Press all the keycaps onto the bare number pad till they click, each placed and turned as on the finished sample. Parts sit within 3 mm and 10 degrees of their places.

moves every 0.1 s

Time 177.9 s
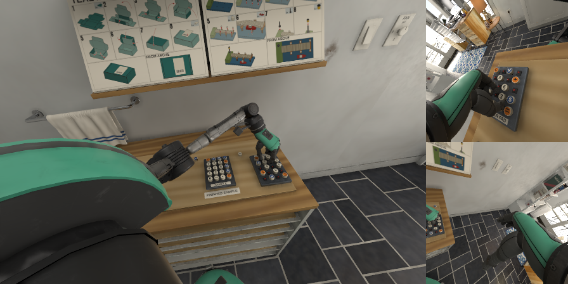C541 R584499291500600500569500573096t515488623i521606624m504606625r487607622l472604602e598498208 L546618354500600500425499566012t516472624i515436626m507456566r490458558l478459553e464576323 E543534

L494492507505500505500t499500500i500498500m500502503r500502504l501502503
L493496508505500505500m500502504r500501505l500501503
L494501506503500504500m500502504r500501505l500502505
L497507503m499500502r500500504
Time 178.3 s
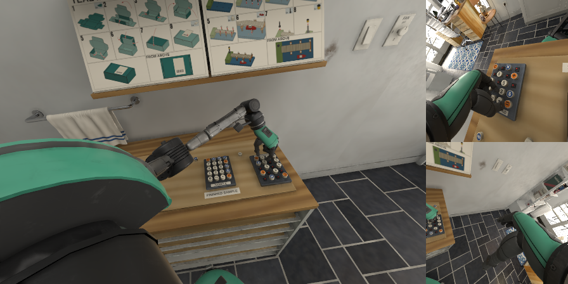C541 R584499291500600500569500573096t515488623i521606624m504606625r487607622l472604602e598498208 L543616357493600506425491566012t515472624i515434626m507458570r490459563l478460557e464574324 E543534

L499512501m499500502r500500502
L500517500m500500502r500500501l501500501
L498519500m500500502
Lm500499502
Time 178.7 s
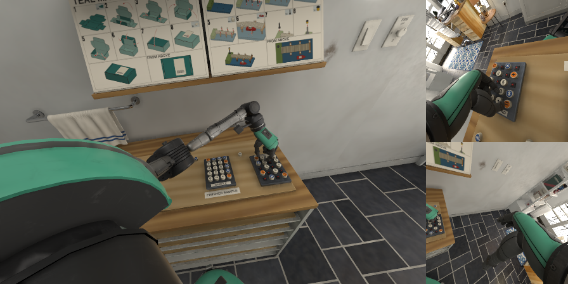C541 R584499291500600500569500573096t515488623i521606624m504606625r487607622l472604602e599498209 L544618357495600506425492566009t515472624i516438624m507458572r490460565l479461559e465575325 E543534

L496517502i499495502
Li499493502
Li499492502m500499501
L495515502i498490503m500499501
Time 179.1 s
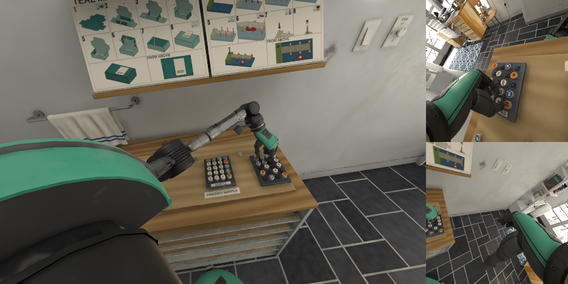C541 R584499291500600500569500573096t515488623i521606624m504606625r487607622l472604602e599498209 L544618357495600506425492566010t515472624i516438623m506457573r490460565l479461559e465575325 E543534

L496507502i498490503
L495498502i498489503
L494496501500499502500i499490502
L489496500500497500500i499492502
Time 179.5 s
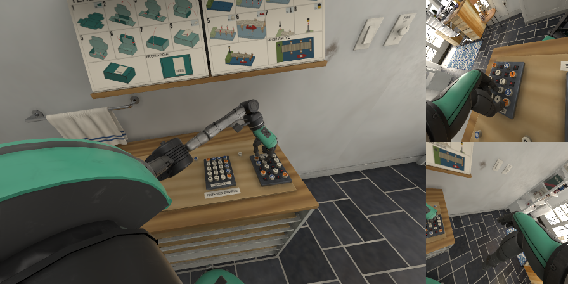C541 R584499291500600500569500573096t515488623i521606624m504606625r487607622l472604602e598498207 L542617357493600506425491565015t515472624i514429626m506457574r490460565l479461559e463574324 E543534

L475494497499493498500
L457491496498488496500i500503500
L439491495497483495500i501506498r500500501
L429492495496481495500i501506498
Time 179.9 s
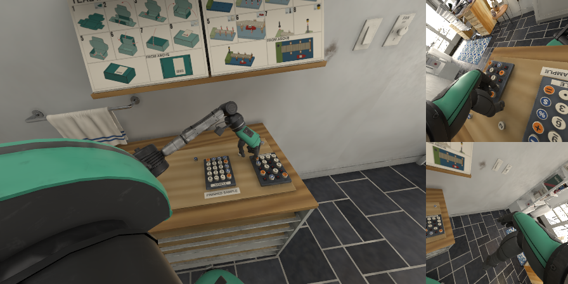C541 R584499291500600500569500573096t515488623i521606624m504606625r487607622l472604602e598498208 L524614356498600502414497550014t515472624i515431626m506457574r490460566l479461559e444576321 E543534

L432495494497482497500
L441497494498484498500e432472480
L448499494499485499500i500501500e445477476
L449499495499485500500e458496466
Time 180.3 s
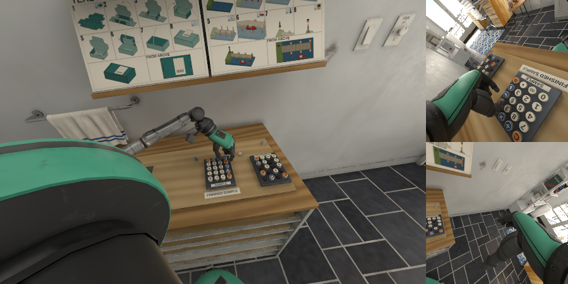C541 R584499291500600500569500573096t515488623i521606624m504606625r487607622l472604602e598498208 L500613354501600501404501529013t515472624i515433625m506457574r490460566l479461559e416568313 E543534

L446501495499485500500e467511457
L439502495499483501500e471515450
L431501495500481501500
L424501495500479501500
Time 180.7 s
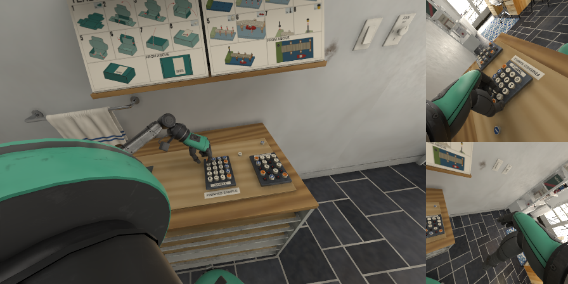C541 R584499291500600500569500573096t515488623i521606624m504606625r487607622l472604602e598498208 L475613352501600501400501505012t515472624i515434625m506457574r490460566l479461559e403573293 E543534

L420501495499478501500
L419502494499477501500
L419502494499477501500
L420503494499477501500
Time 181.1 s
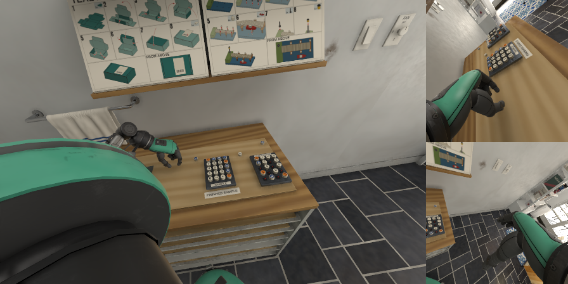C541 R584499291500600500569500573096t515488623i521606624m504606625r487607622l472604602e599498208 L447613351501600501402501478012t515472624i515434625m506457574r490460566l479461559e399577270 E543534

L420502494499478501500
L419503494499478501500e498497470
L419503494499477501500e498495476
L419503494499477500500
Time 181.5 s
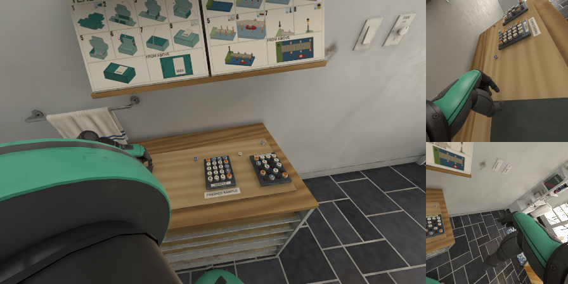C541 R584499291500600500569500573096t515488623i521606624m504606625r487607622l472604602e598498208 L412613348500600501416501446012t515472624i515434625m506457574r490460566l479461559e398576258 E543534

L420502494499477500500
L420503493499477500500
L420503493499477501500
L420503493500478501500
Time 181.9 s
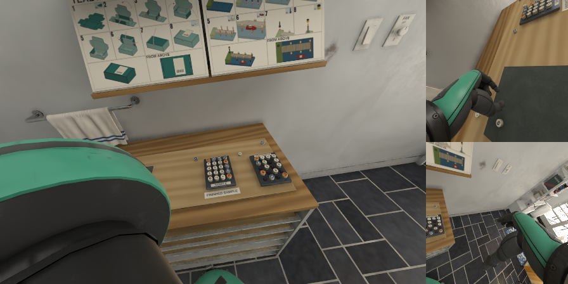C541 R584499291500600500569500573096t515488623i521606624m504606625r487607622l472604602e599498208 L384612347501600500434501425012t515472624i515434625m506457574r490460566l479461559e397574255 E543534

L420504493500478501500
L420506492499477500500
L420508492499477500500
L424510492499478500500
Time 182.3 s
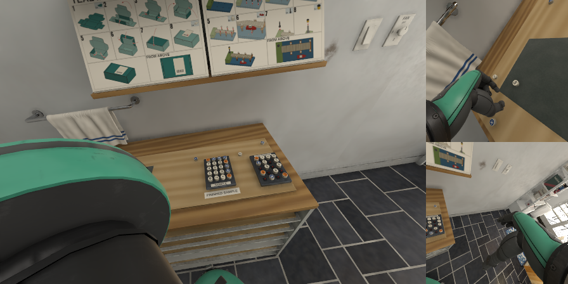C541 R584499291500600500569500573096t515488623i521606624m504606625r487607622l472604602e599498208 L349614344501600501462501407012t515472624i515434625m506457574r490460566l479461559e393569262 E543534

L434512493499481501500
L450511494499485501500
L469509495499491501500
L485506496
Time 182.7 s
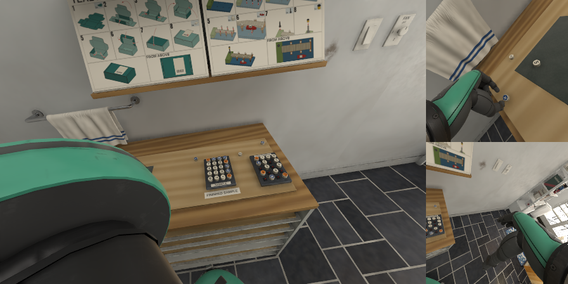C541 R584499291500600500569500573096t515488623i521606624m504606625r487607622l472604602e599498208 L331616343501600500479501402012t515472624i515434625m506457574r490460566l479461559e391562273 E543534

L495505496499498501500
hold
hold
L500501500
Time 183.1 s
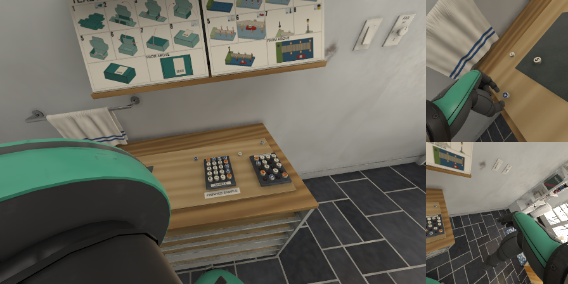C541 R584499291500600500569500573096t515488623i521606624m504606625r487607622l472604602e599498208 L331617342500600500480500402012t515472624i515434625m506457574r490460566l479461559e391562274 E543534

hold
hold
hold
L502508504500501500500
L503516507500502500500
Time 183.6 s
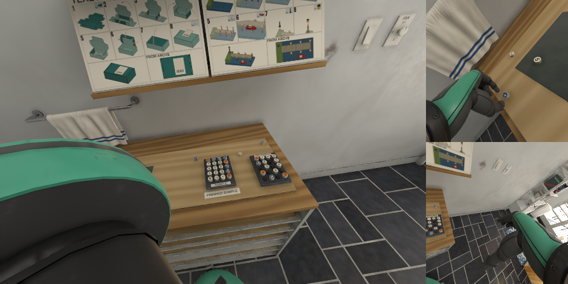C541 R584499291500600500569500573096t515488623i521606624m504606625r487607622l472604602e599498208 L331618343500600500480500402012t515472624i515434625m506457574r490460566l479461559e391562275 E543534

L502521507
L501519504
L500514501
L500508500
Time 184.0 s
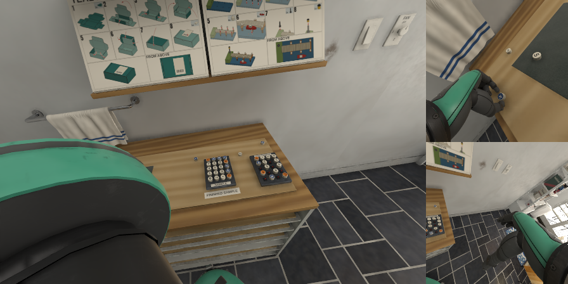C541 R584499291500600500569500573096t515488623i521606624m504606625r487607622l472604602e599498208 L332626345500600500478500402012t515472624i515434625m506457574r490460566l479461559e392562280 E543534

L500504499
hold
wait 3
L500500500t500497500i500504500
L500500501
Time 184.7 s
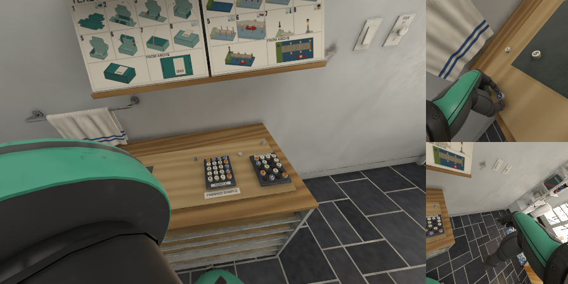C541 R584499291500600500569500573096t515488623i521606624m504606625r487607622l472604602e599498208 L332627345500600500478500402012t515472624i515434625m506457574r490460566l479461559e392562281 E543534

Lt500497500i500505500
Lt500497501i500506500
L500495500i501506500
L501490500t500499500
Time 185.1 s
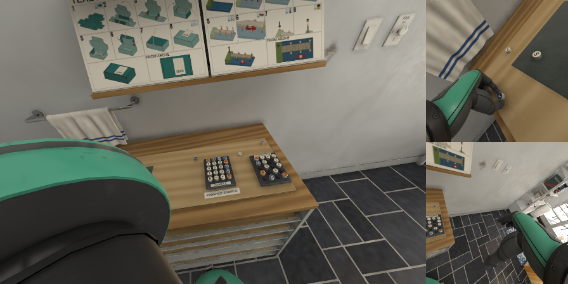C541 R584499291500600500569500573096t515488623i521606624m504606625r487607622l472604602e598498208 L332626345500600500478500402007t515469625i515438626m506457574r490460566l479461559e392562281 E543534

L503488503t501495498i501505498r500500499
L509489508500499500500t501493498i501505498m500500497r500500497l500500498
L523485523500497500500t501494498i500504498
L539481537501495499500m500500497r500500497l500500497e503513482
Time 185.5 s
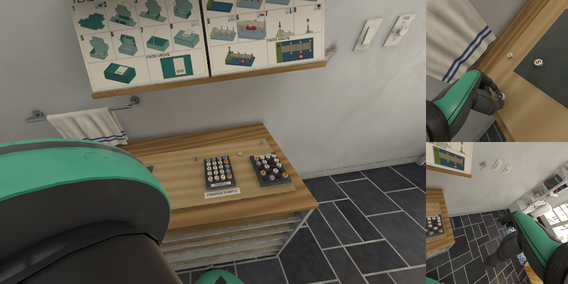C541 R584499291500600500569500573096t515488623i521606624m504606625r487607622l472604602e599498208 L335621349500600499480499402006t515469624i516439626m506456572r490460564l479461558e392565276 E543534

L555479550501493499500m500500497r500500497e503511487
L565482555500492499500m500500497l501499498
L571488556501491500500t501494499i501506499m500500497r500499498l501499498
L572494553501491499500t501493498i501507498m500500497r500499498
